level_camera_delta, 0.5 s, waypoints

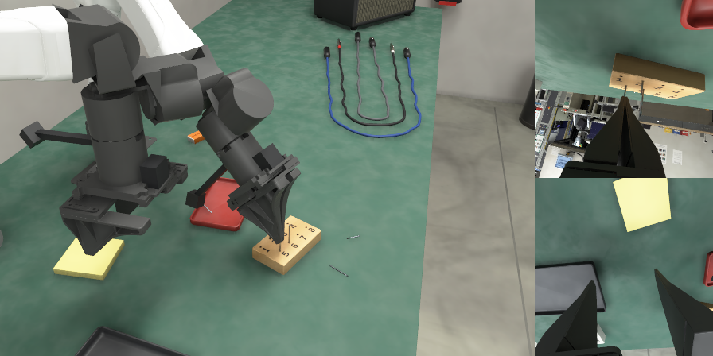R -204 408 476, 1 100 -4, 26 3 96, 75. L 16 476 540, 59 68 -43, 58 1 81, 1. Camera 523, 0 57 82, 100 -1 0

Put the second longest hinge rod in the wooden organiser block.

R500500500 L500500500500500500515
